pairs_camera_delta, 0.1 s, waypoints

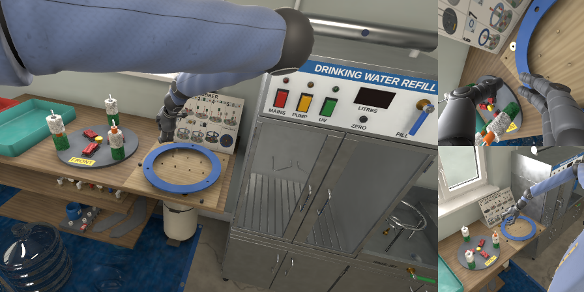R -265 -63 1103, -38 39 84, 31 91 -28, 29, tips 0 -27 177, 15 25 178, -15 25 178. Base. Camera 760, 11 -82 -57

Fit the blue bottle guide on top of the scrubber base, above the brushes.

position x=-3 y=+20 z=+13 rotation rx=+3.7 ry=-7.5 rz=-3.5 grip=-1 thumb thumb_x=+0 thumb_y=+1 thumb_z=+0 index index_x=+0 index_y=+0 index_z=+0 middle middle_x=+0 middle_y=+0 middle_z=-1 | base forward=+0 left=+0 turn_left=+0.1
